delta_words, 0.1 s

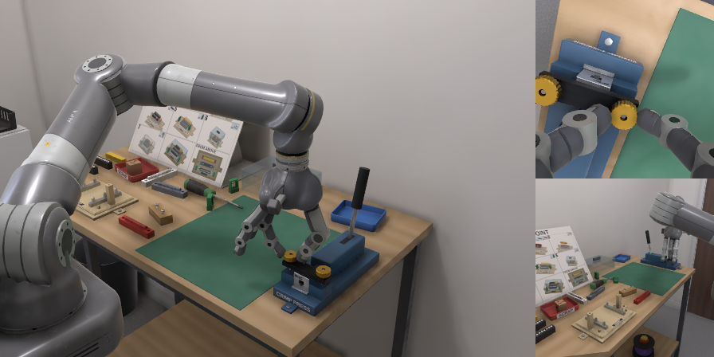R 46 548 857, 1 100 0, -91 1 41, 22, tips 0 -24 176, 30 95 176, 0 21 178, -30 101 174. Camera 637, 0 42 91, 100 0 0

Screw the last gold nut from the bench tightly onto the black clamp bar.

R down 1 away 1 cw 8 close 14t500500500i500500500m500499499r500500500
